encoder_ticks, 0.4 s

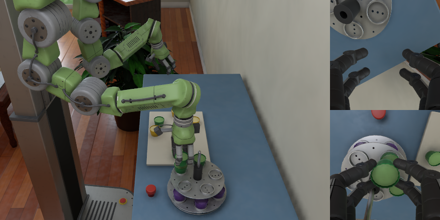R joints 7 -19 72 54 130 136 16, 480 -243 153, 0 1 -100, -27 96 1, 25, tips 18 -20 146, 18 21 146, -18 21 146, -18 -21 146. L joints 42 -13 10 119 137 118 60, 344 452 111, 21 27 -94, -79 61 0, 54, tips 19 35 147, 18 -35 147, -18 -34 147, -18 34 147. Torso joints 817. Base. Camera 518 -1054 919, -9 81 -58, 99 12 0
2128,1826,2870,2662,3523,3596,2232,25,18,-20,146,18,21,146,-18,21,146,-18,-21,146,2522,1898,2162,3397,3607,3385,2733,54,19,35,147,18,-35,147,-18,-34,147,-18,34,147,817,0,0,2048

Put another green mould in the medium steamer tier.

2212,1903,2814,2614,3557,3540,2163,11,18,-13,143,18,9,142,-18,9,142,-18,-9,142,2523,1898,2162,3397,3608,3385,2732,53,19,34,147,18,-36,147,-18,-34,147,-18,34,146,817,0,0,2048
